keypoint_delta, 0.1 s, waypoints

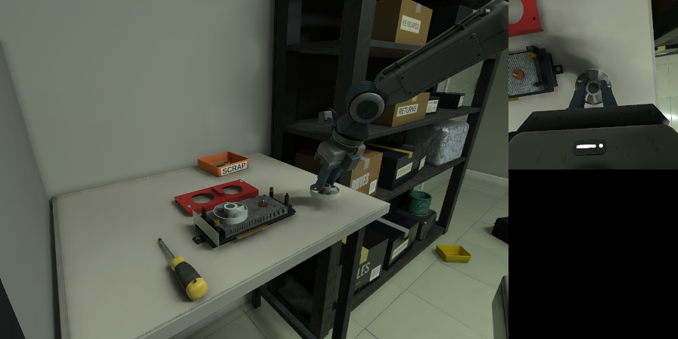R 182 268 620, -19 93 31, 84 0 54, 27. Base. Camera 332, 0 35 94, 100 0 0

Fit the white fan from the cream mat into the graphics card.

R501467499502500504493500499 B500500500
